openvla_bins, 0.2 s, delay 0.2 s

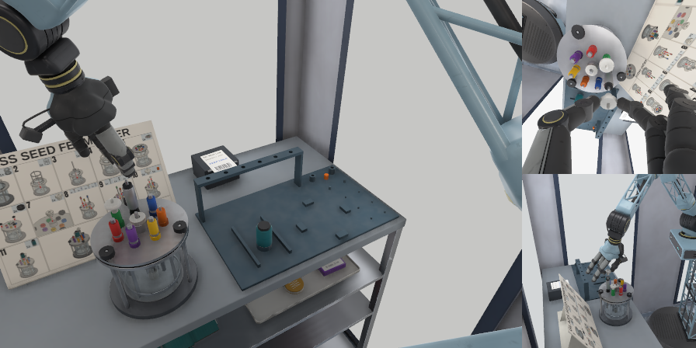R -276 -26 690, 17 67 72, -71 -43 56, 27, tips 0 -27 176, 30 100 175, 0 23 178, -30 100 175. Camera 690, -1 -82 -58

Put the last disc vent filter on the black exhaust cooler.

128 132 131 128 128 128 21 128 128 128 128 128 128 128 128 128 128 128 128
